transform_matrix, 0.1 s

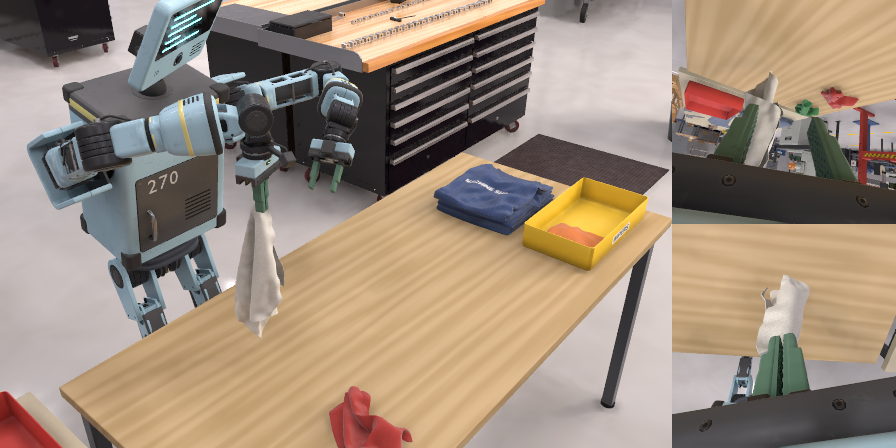R 508 -71 418, -1 -1 -100, 31 -95 0, 2. L 384 243 299, 28 -68 -68, 92 38 -1, 50. Base. Camera 1522 -909 1138, -59 62 -51, 73 68 -2
right matrix: 0.952 0.305 -0.006 0.508 0.305 -0.952 -0.006 -0.071 -0.007 0.004 -1.000 0.418; gripper: 0.002
left matrix: -0.263 0.925 0.276 0.384 0.627 0.381 -0.680 0.243 -0.734 -0.006 -0.679 0.299; gripper: 0.050
base: 0.000 0.000 0.000

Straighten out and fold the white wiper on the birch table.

right matrix: 0.897 0.443 -0.013 0.508 0.443 -0.897 -0.007 -0.071 -0.015 0.000 -1.000 0.419; gripper: 0.000
left matrix: -0.262 0.925 0.276 0.384 0.627 0.381 -0.680 0.243 -0.734 -0.004 -0.679 0.299; gripper: 0.049
